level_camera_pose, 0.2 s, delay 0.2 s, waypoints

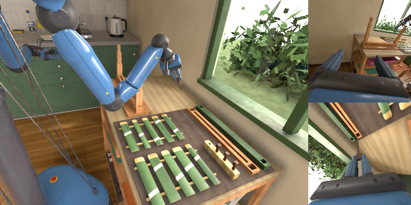R 145 349 846, 48 81 34, -88 47 13, 15. L -646 420 1277, 98 14 11, 11 0 -99, 94. Base. Camera 589, 4 52 86, 100 -7 0
R536587461548581534412547513015 L339605569598514511511500401094 B500500500

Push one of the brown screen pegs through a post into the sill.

R521585481549580536418556487000 L338605570
